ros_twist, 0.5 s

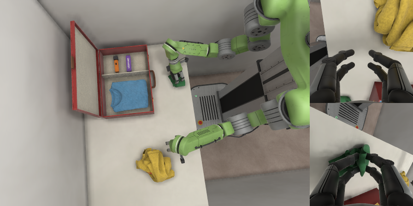R 382 -118 38, -17 50 -85, -29 79 53, 5, tips 18 -10 145, 18 11 146, -18 11 146, -18 -8 144. L 454 282 111, 0 0 -100, 100 9 0, 33, tips 18 25 147, 18 -25 147, -18 -25 147, -18 25 147. Base. Camera 565 253 1257, -2 -19 -98, -99 11 -1

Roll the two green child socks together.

right_twist: {linear: {x: 0.007, y: -0.016, z: -0.001}, angular: {x: 0.00, y: 0.00, z: 0.00}}
right_gripper: {position: 0.000}
right_thumb: {thumb_x: 0.000, thumb_y: 0.000, thumb_z: 0.000}
right_index: {index_x: 0.000, index_y: 0.000, index_z: 0.000}
right_middle: {middle_x: 0.000, middle_y: 0.000, middle_z: 0.000}
right_ring: {ring_x: 0.000, ring_y: 0.000, ring_z: 0.000}
left_twist: {linear: {x: 0.000, y: 0.000, z: 0.000}, angular: {x: 0.00, y: 0.00, z: 0.00}}
left_gripper: {position: 0.034}
left_thumb: {thumb_x: 0.000, thumb_y: 0.000, thumb_z: 0.000}
left_index: {index_x: 0.000, index_y: 0.000, index_z: 0.000}
left_middle: {middle_x: 0.000, middle_y: 0.000, middle_z: 0.000}
left_ring: {ring_x: 0.000, ring_y: 0.000, ring_z: 0.000}
cmd_vel: {linear: {x: 0.000, y: 0.000}, angular: {z: 0.000}}
